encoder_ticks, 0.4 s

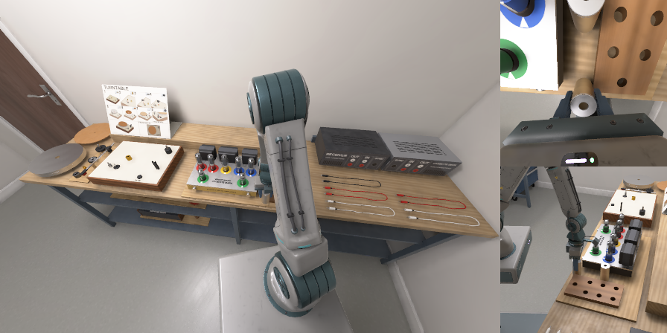R joints -13 30 -17 133 24 19 -16, 421 -13 68, 0 -1 -100, -14 -99 1, 40. Torso joints 549. Base. Head -10 48. Camera 2 136 758, 66 -11 -74, -17 -99 0
1900,2389,1858,3564,2318,2267,1863,40,549,0,0,2048,1936,2594

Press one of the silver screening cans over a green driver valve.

1810,2289,1767,3547,2234,2387,1948,29,549,0,0,2048,1936,2594
